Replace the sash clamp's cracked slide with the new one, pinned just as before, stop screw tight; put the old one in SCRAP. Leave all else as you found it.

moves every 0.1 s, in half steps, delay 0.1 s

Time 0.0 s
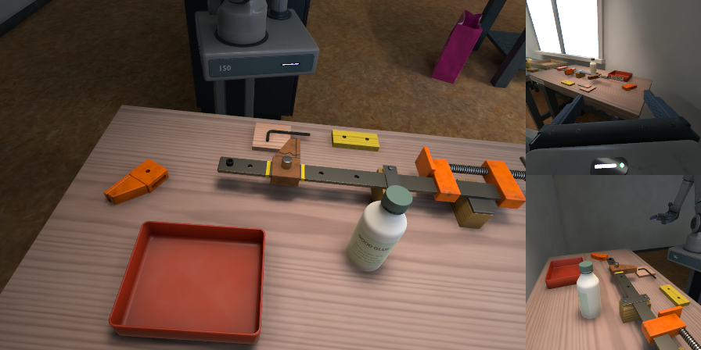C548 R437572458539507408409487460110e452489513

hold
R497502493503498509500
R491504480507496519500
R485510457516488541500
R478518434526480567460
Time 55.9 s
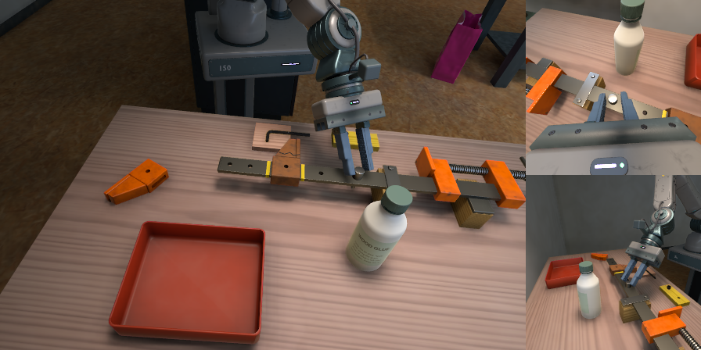C548 R548602345524571434406500466026e482505430

R437472539502526500500
R416484541502534500500e486466548
R405500539500538500500
R406516530498538500500
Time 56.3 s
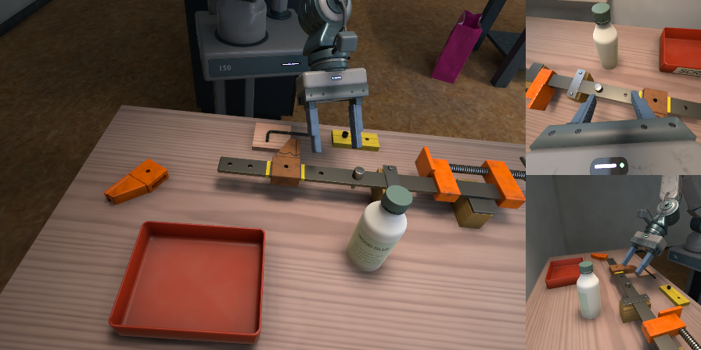C548 R536596352512572431402500482063e481497440

R420526520498534500500
R444526509498526500500
R467520503498516500500
R486510500
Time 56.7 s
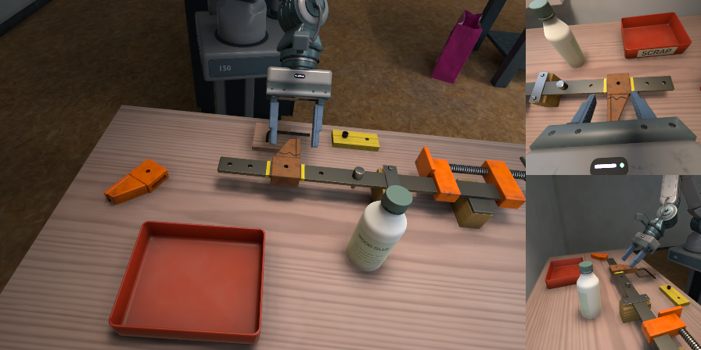C548 R519601357495570429400501508063e477497442

hold
hold
hold
R501506494
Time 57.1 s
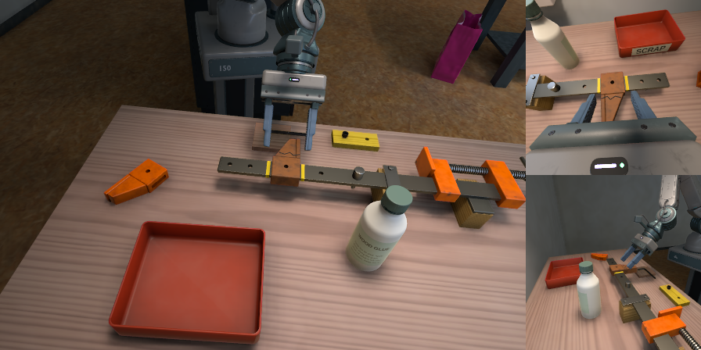C548 R518601357494570429400501509063e477497441

R500512490
R499518484
R499516484
R500512488
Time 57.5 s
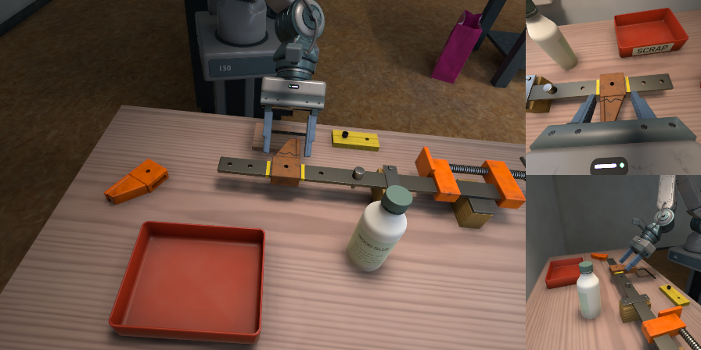C548 R518604354494570429400501509063e477499439

R501508492502500500500
R501504496
hold
R498500500
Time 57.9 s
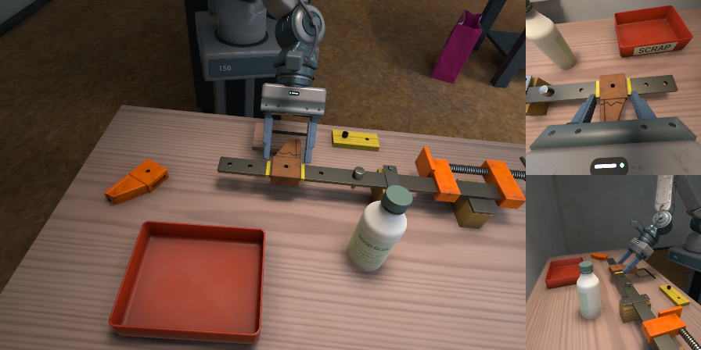C548 R518606353494571430400500509063e477501436

R498500500500500500481
hold
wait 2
R498500500500500500494
R494500501
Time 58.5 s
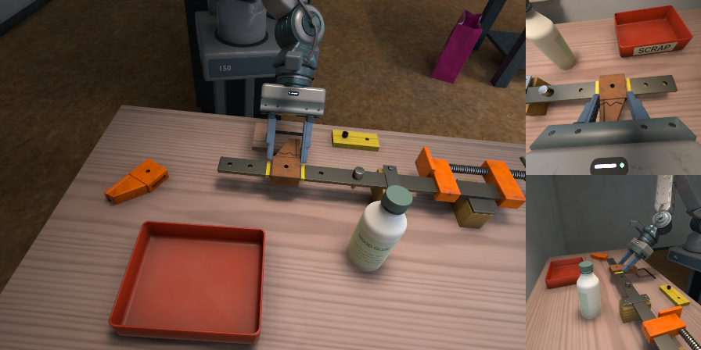C548 R518606353494571430400500509050e477501436

R484500501
R469500503
R453500505e471496514
R438500506
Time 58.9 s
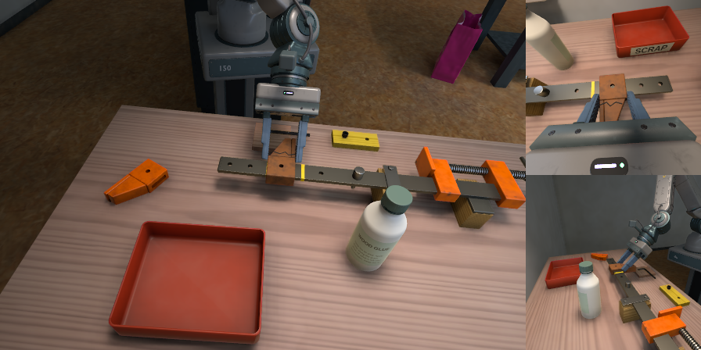C548 R513606353494571430400500509050e473500438

R430500507
R428500509
R428500507
R426500506
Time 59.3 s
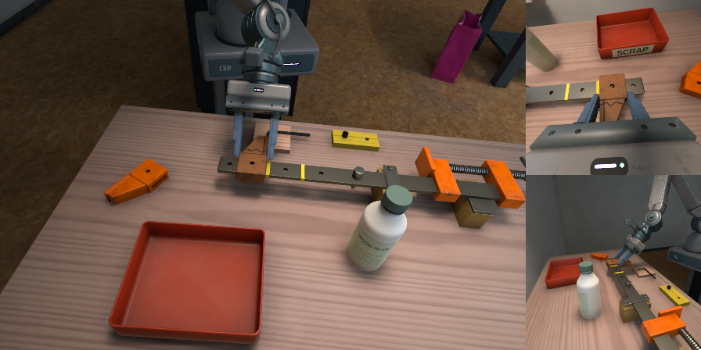C548 R501606355494571430400500509050e468498442

R430500507
R436500508
R446498506
R459498504
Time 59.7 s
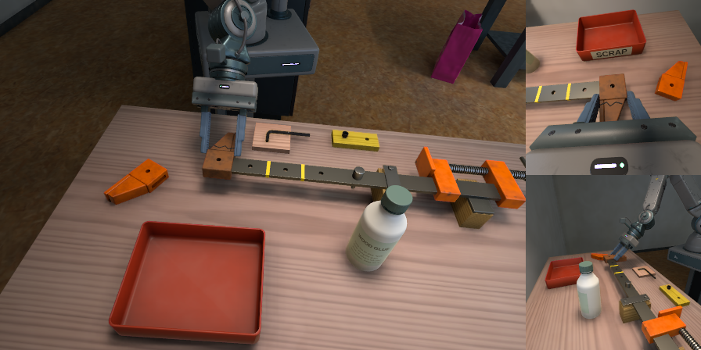C548 R486606356494571430400501509050e461497447

R470492497500502502500
R478482486500506500500
R483470465502512500500
R489460440502518500500e553490482
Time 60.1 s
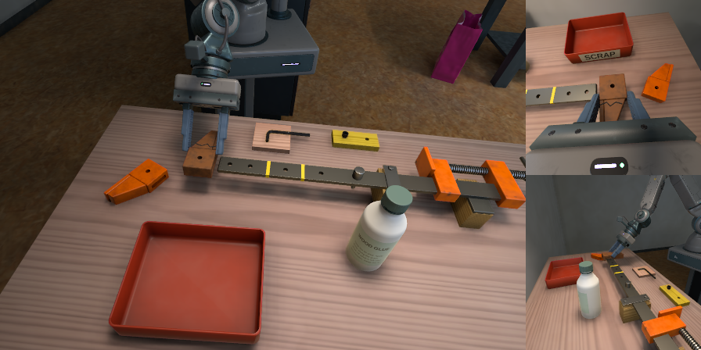C548 R479604354492571430401500512050e462496449

R497458415502522500500e556504464
R504464397502526498500e543524446
R508476388502528498500
R510488386502528498500
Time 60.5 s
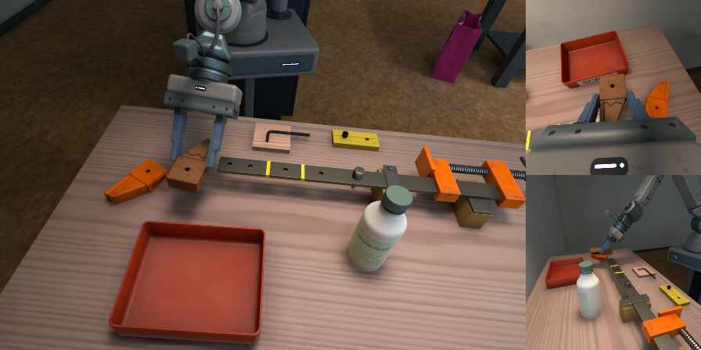C548 R478596336481573434404500528050e471500439

R510498388500528500500
R512506388498526500500
R513518395498526502500
R509530408498526502500
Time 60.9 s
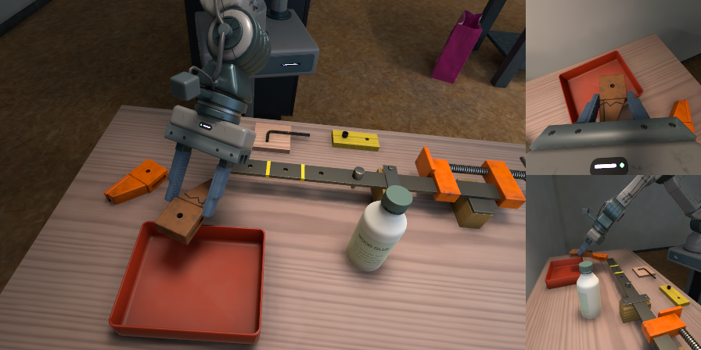C548 R481596312469574440411500546050e476517421

R505536430498522502500
R503530456498514502500
R501518478498508502500
R499506494
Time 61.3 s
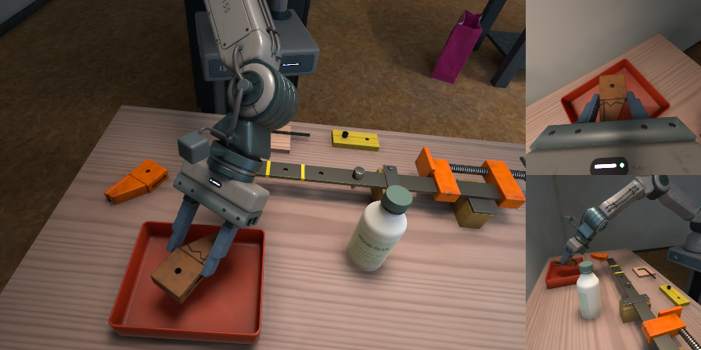C548 R482603300461573444418500557050e482529412

hold
R498500502
hold
R500508500498500500500e490506498
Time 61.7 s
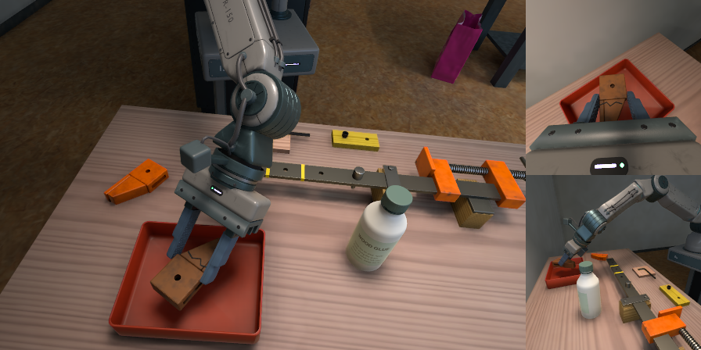C548 R482604299460573444419499558050e482530411

R500524500498500498500e491512494
R498538500
R502542500
R502536500
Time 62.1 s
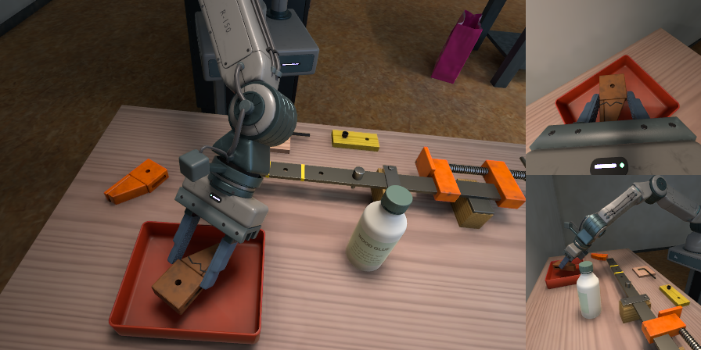C548 R482609299461573444419501558050e482534410

R500528500
R498516500
R500506500
R502502502500500500512
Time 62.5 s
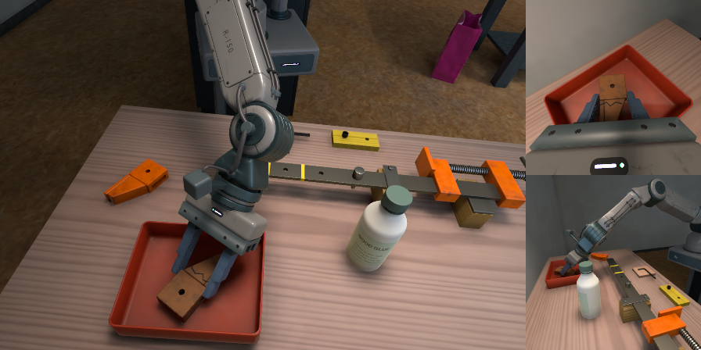C548 R482615299461573444419501558050e482536409

hold
R500500500
hold
R500498502
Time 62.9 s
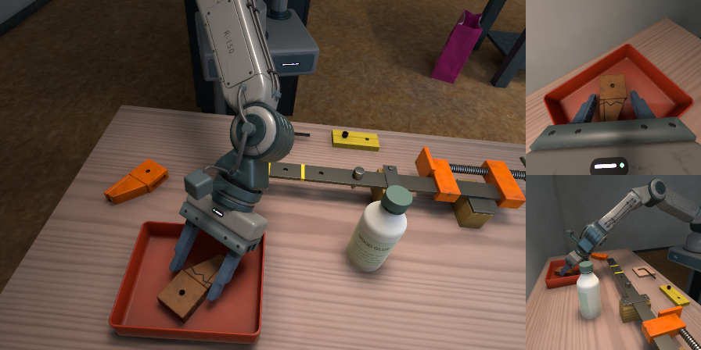C548 R482615299461573444419501558062e482536409

R503492505
R504480513
R504470523505500497500
R494462539511500492500
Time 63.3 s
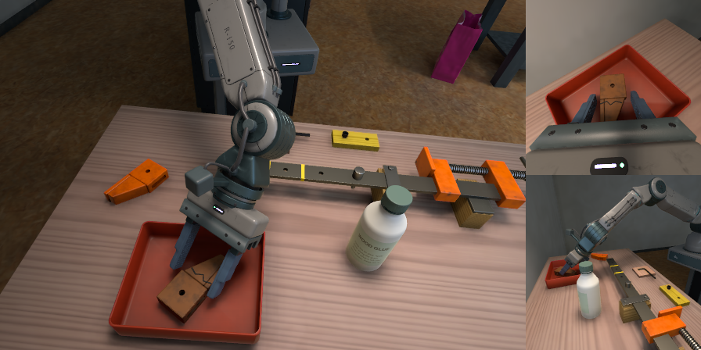C548 R483613300461573444419501558062e482534410

R479462557520498487500
R462466573527498482503
R448476585532498479500
R437486591534498477500e409470548
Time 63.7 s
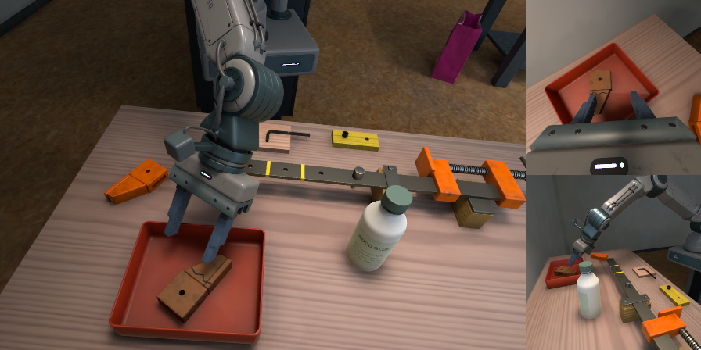C548 R479606311467582453418500557063e474524416

R432494594534498475500
R430500594534498475500
R433508593536498475500
R435516587534498477500
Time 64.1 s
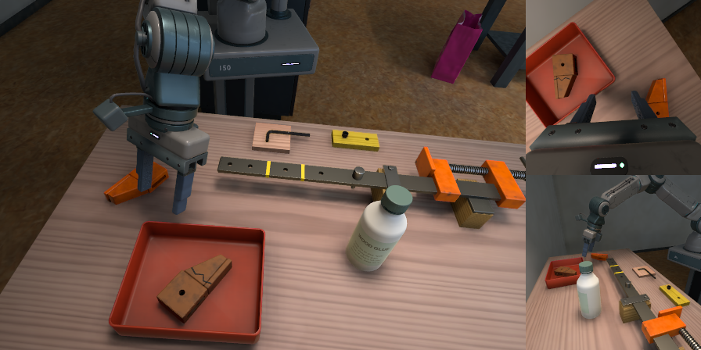C548 R464604332484596477417500556065e453519428

R441524578532498477500
R456528562525498482500
R472524538518498487500
R487516520511500494500
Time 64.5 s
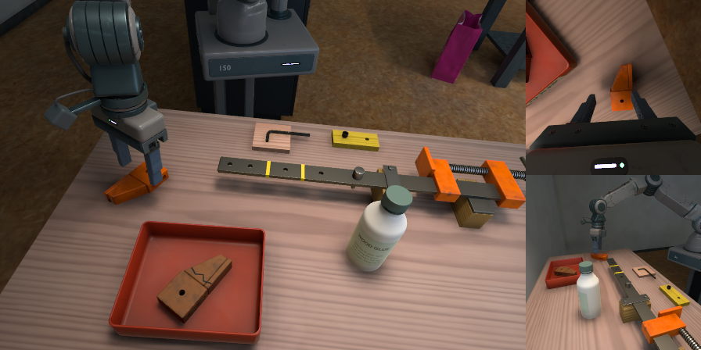C548 R453608347499600496416501555065e443522432

R495508507
hold
hold
R502508500
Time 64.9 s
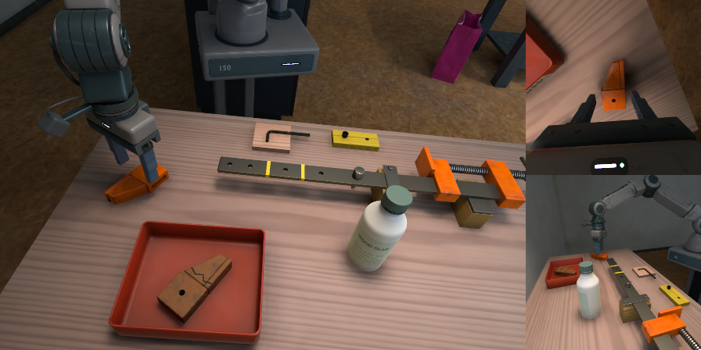C548 R452610348500600500417500555065e442523432

R502518500
R502524500500498500500
R502522500
R502518500
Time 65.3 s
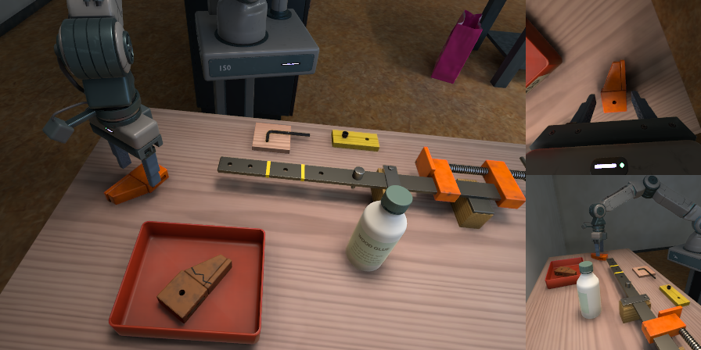C548 R452613348500600500416500554065e442525431

R500512500
hold
R498502500500500500480
hold
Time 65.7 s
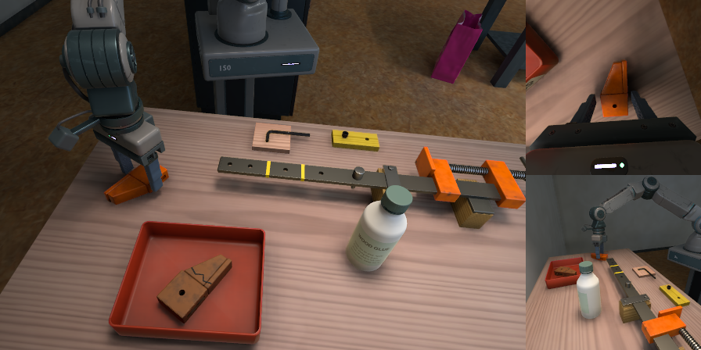C548 R452616348500600500416500554065e442526430

hold
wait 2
R500494500500502500494
R502486500500508500500
R506474503500526500500e505488507
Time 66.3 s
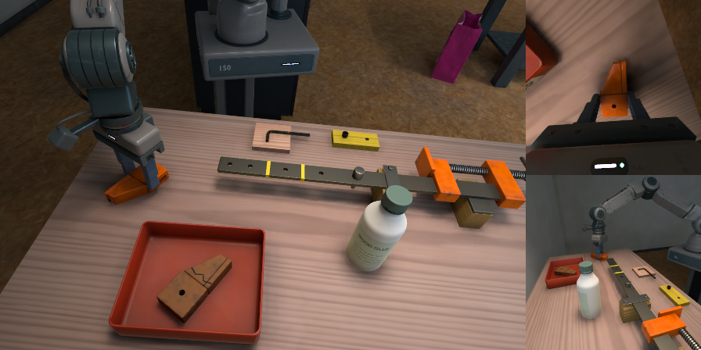C548 R452616348501600500416501555050e442525430

R510466504500548500500
R517464507500574500500
R527466508500594500500
R537472512500604498500
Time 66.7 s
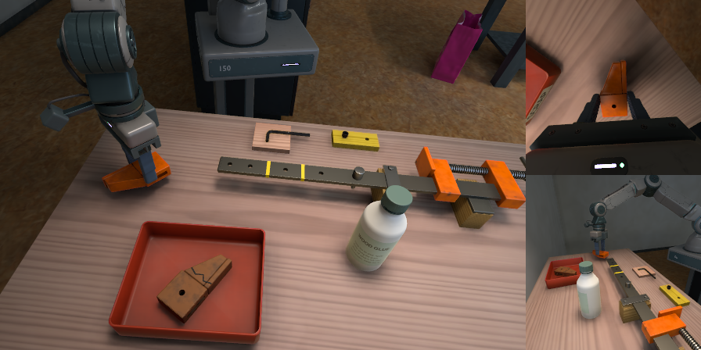C548 R454610349500600500439501579050e445521432

R538478514502608498500
R540484515502610498500
R542488515502612500500
R543490513500610500500
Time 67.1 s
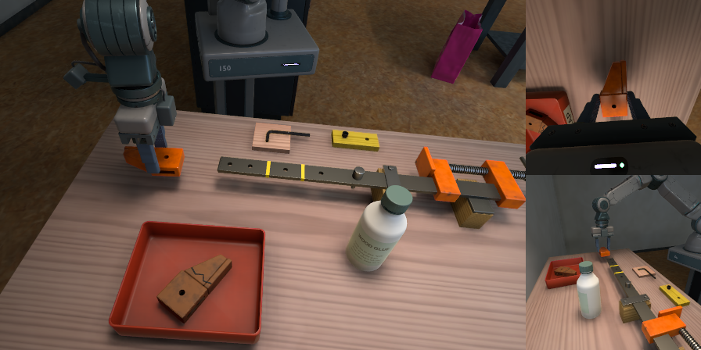C548 R463605352501600500521500598050e457511433

R543492513500610500500e544474503
R543494511502610500500
R543498511502610498500
R543502509500604498500
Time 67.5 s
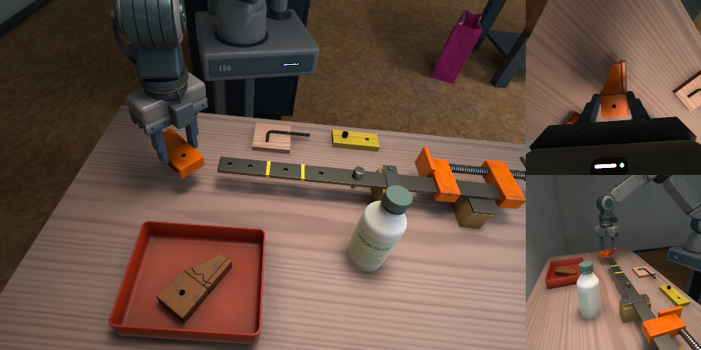C548 R472604355500600500584500554050e467506434

R537504508500594500500
R526504504500570500500
R516502501500544500500
R506500499500522498500
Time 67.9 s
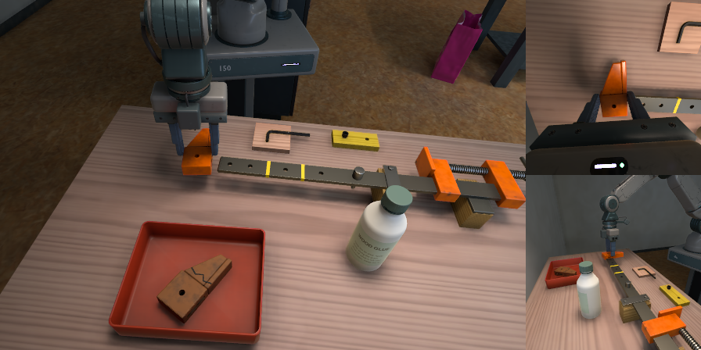C548 R479605356500600500600500497050e474504433

R502498500
hold
hold
hold
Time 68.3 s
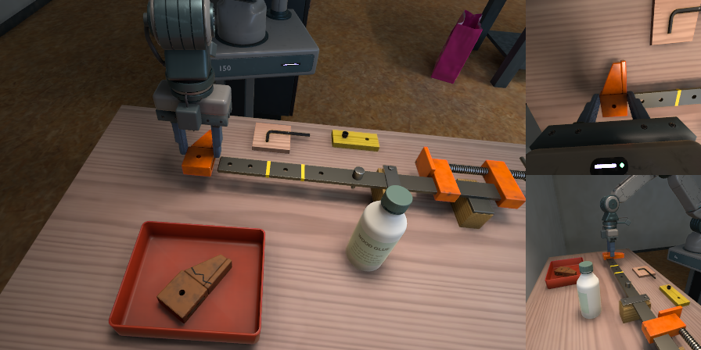C548 R479605356501600500600499491050e474504433

R500500500
R504500499502500502500
R508502499502498502500
R511502498502498502500
R508500499
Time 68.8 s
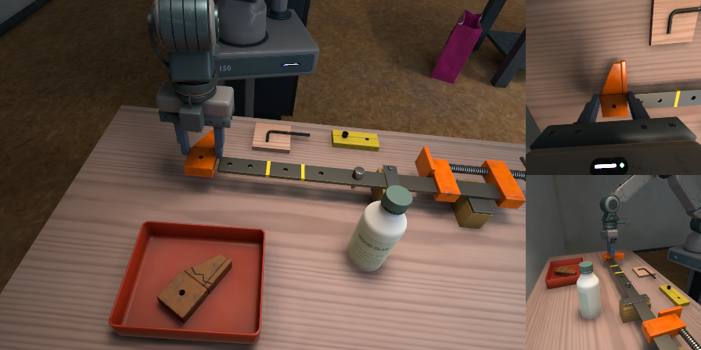C548 R480605356500600501600500492050e475504432

R509498497
R510500500
R510500500
R510498500
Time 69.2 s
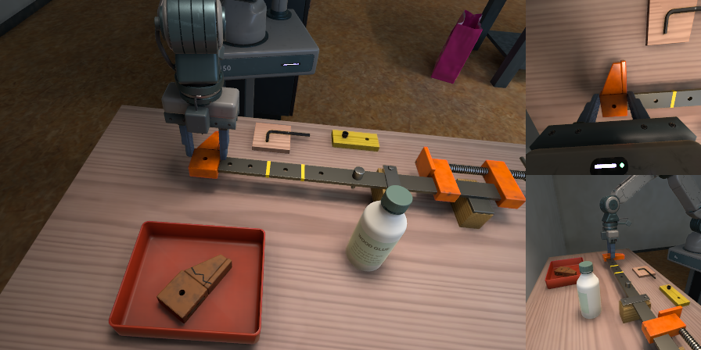C548 R482606355499600501600501492050e476505432

R514498500
R512500500
hold
hold
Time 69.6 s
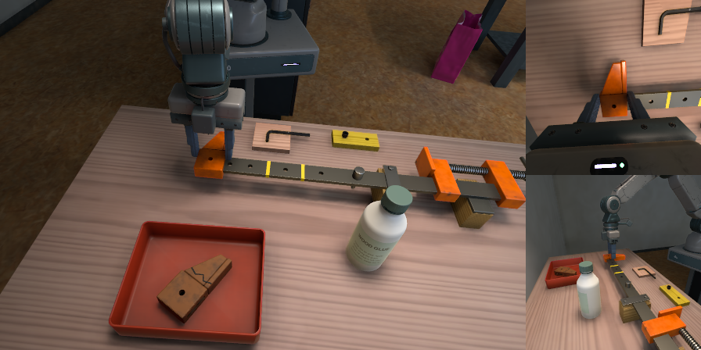C548 R484605355500600501600501492050e477505432

hold
R508498499
R521498497
R537498496
R551500496
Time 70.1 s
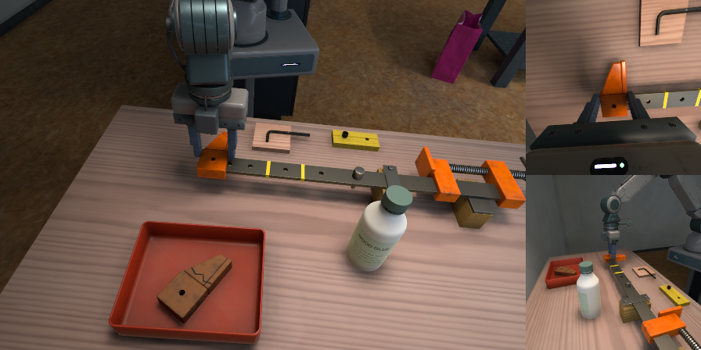C548 R487605355500600501600501492050e479505431

R562498494
R566498494
R568498493
R568500495
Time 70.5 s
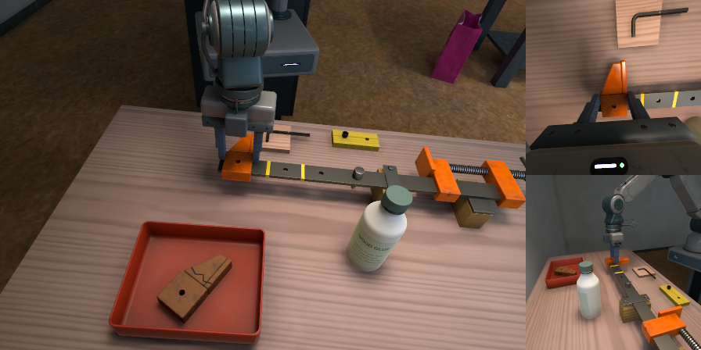C548 R500605354499600501600501492050e485506429

R566500494
R562498494e522510487
R552498494
R539498498
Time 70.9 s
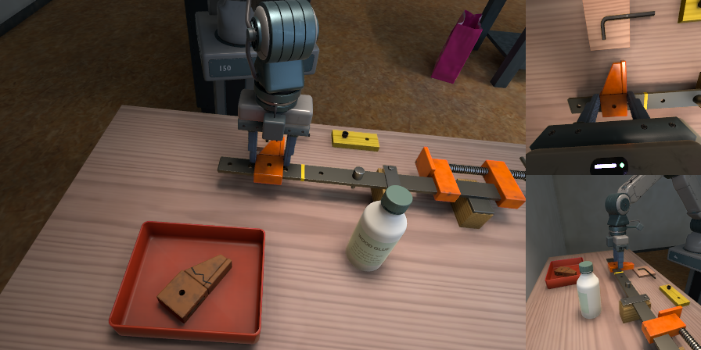C548 R512605353499600501600501492050e490507428

R522498500
R511498498
R502500498
hold
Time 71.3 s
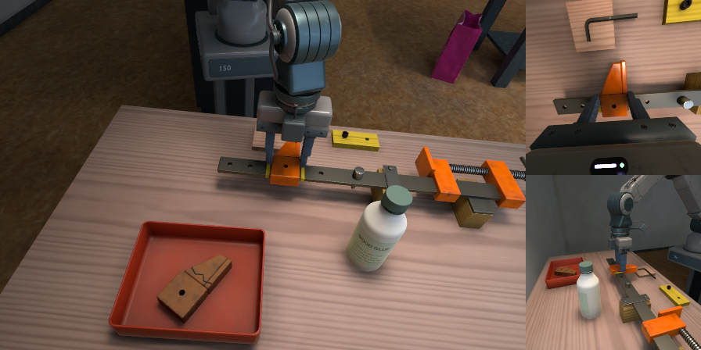C548 R517605352499600501600501492050e492508427

hold
R500500500500500500512
hold
hold
hold
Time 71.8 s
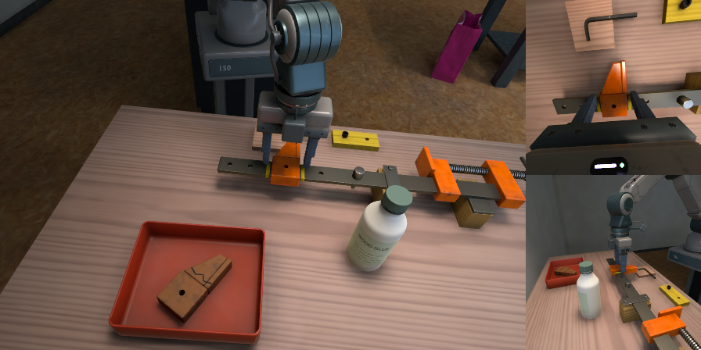C548 R518605352499600501600501492062e492508427

R500496502
R500490502
R502480500500498498500
R504470499498494498500
R519464497489484492500
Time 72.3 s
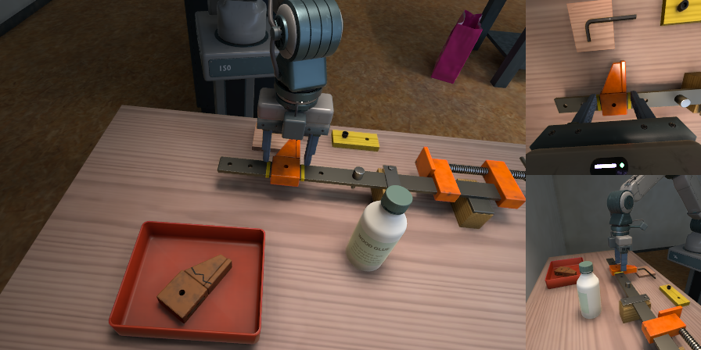C548 R518603352500600501600500493062e492507428

R542462492476468486500
R569468489463450480470
R592480482449436478500
R600494480443432479500
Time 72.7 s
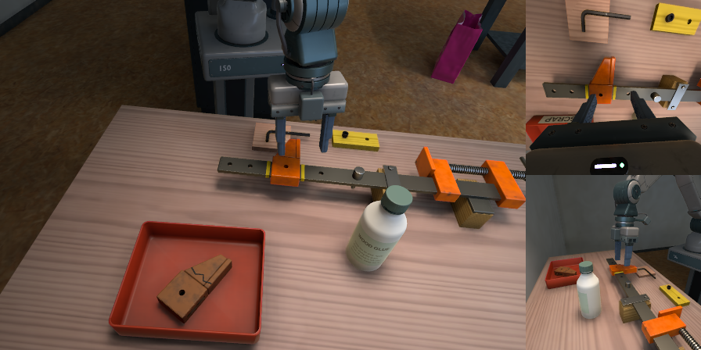C548 R528596350513598483597490521044e488501435

R597508479440436484500
R576514482449448488500
R551516488463466492500
R525512494479482495500
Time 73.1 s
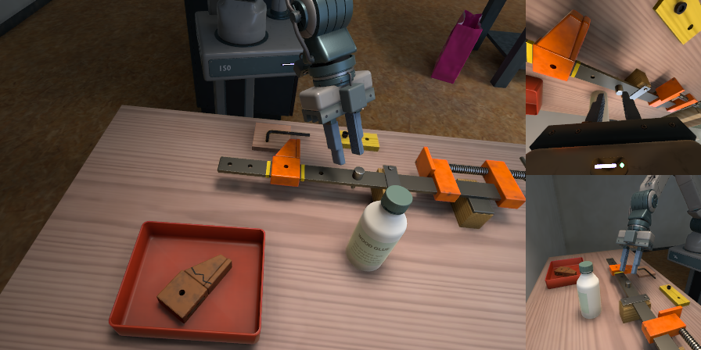C548 R546597347536583458579497561032e484502434

hold
R502500498498498500500
hold
hold
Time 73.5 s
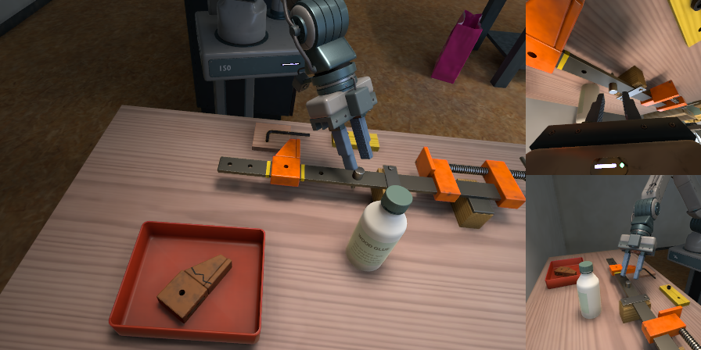C548 R548598346539580455576500566032e484502433

R503510496
R505518493
R510524489
R510520489
